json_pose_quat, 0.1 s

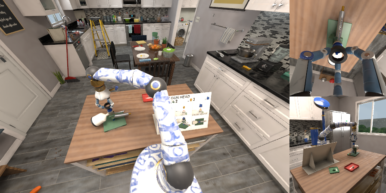R 491 317 227, 0 0 -100, -99 15 0, 42, tips 0 -28 146, 26 15 146, -25 15 146. Base. Head -10 45. Camera 20 137 745, 70 -12 -71, -17 -98 0
{"arm": {"position": [0.491, 0.317, 0.227], "rotation": [0.001, 0.652, -0.758, 0.002], "gripper": 0.042, "thumb": [0.000, -0.028, 0.146], "index": [0.026, 0.015, 0.146], "middle": [-0.025, 0.015, 0.146]}, "base": [0.000, 0.000, 0.000], "head": [-0.174, 0.787]}

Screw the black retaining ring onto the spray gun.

{"arm": {"position": [0.492, 0.316, 0.225], "gripper": 0.027, "thumb": [0.000, -0.012, 0.140], "index": [0.005, 0.004, 0.137], "middle": [-0.004, 0.002, 0.136]}}
